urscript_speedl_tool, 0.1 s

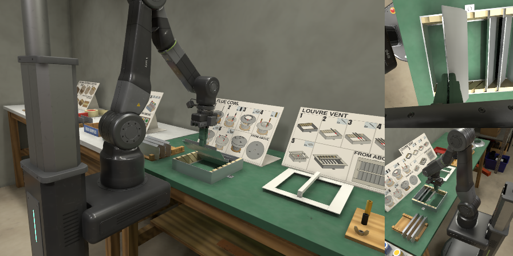R 54 268 951, -2 100 0, 66 1 75, 1. Base. Camera 1249, 1 21 98, 100 -5 0

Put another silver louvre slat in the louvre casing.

speedl(in_tool([-0.003, 0.018, 0.042, 0.00, 0.00, 0.00]), a=5)
rq_move(255)
set_base([0.000, 0.000, 0.00])
